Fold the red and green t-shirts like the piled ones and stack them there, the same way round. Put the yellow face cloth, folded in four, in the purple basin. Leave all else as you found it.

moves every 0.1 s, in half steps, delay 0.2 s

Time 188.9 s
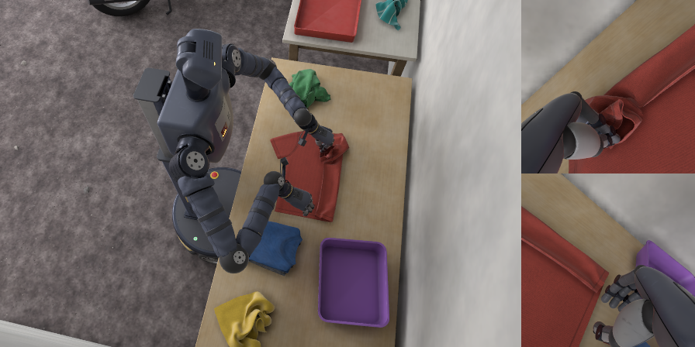C563 R532877407500600500598500478029t515525624i521568625m504568625r488568622l473571609e473823339 L561894479501600500403501523000t512452624i521455624m502452626r488454622l472451609e499851557

L483486513498500487500
L479492516496500486500
L476498516496500486500
L474500517497500485500
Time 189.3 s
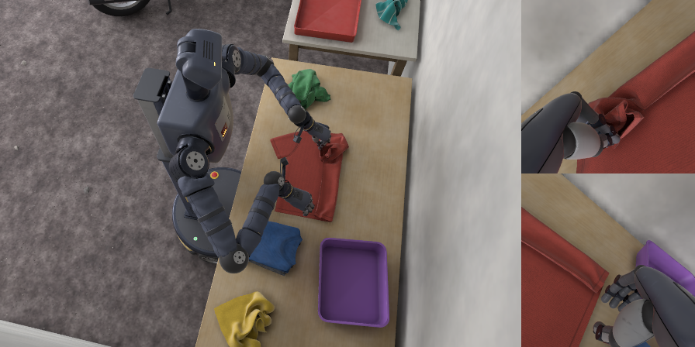C563 R532877407500600500598500478029t515525624i521568625m504568625r488568622l473571609e473823339 L558890481508600499403508522000t512452623i521455624m502452626r488454622l472451609e496851561

L471500518497500482500
L472502516496500484500e464490530
L475504515496500484500e467490525
L480510514497500485500
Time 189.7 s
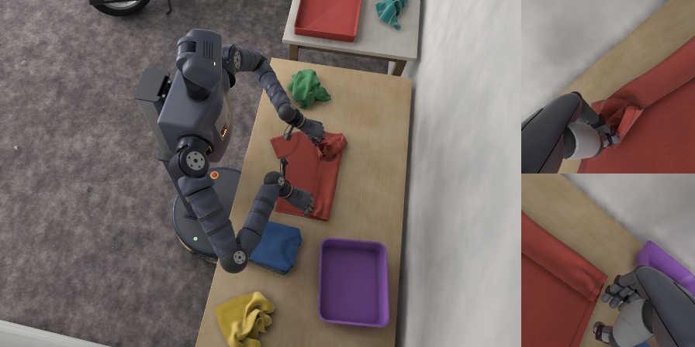C563 R532877407500600500598500478029t515525624i521568625m504568625r488568622l473571609e473823339 L553890485520598496405520522000t512452623i521455624m502452626r488454622l472451609e488850567

L483514509498500487500
L487514506498500492500
L491510504499500495500
L496506502
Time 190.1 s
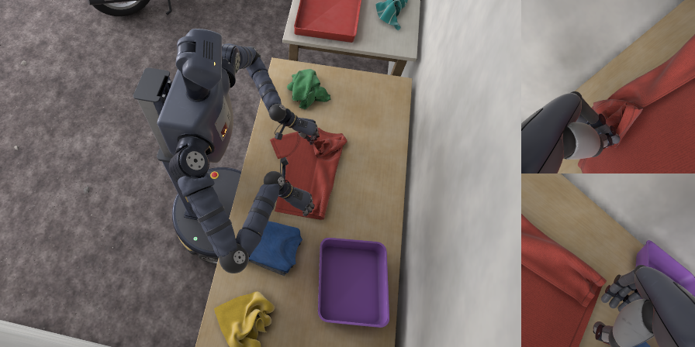C563 R532877407500600500598500478029t515525624i521568625m504568625r488568622l473571609e473823339 L549891487531595493407531521000t512452623i521455624m502451626r488454622l472451609e481849572

hold
hold
hold
hold
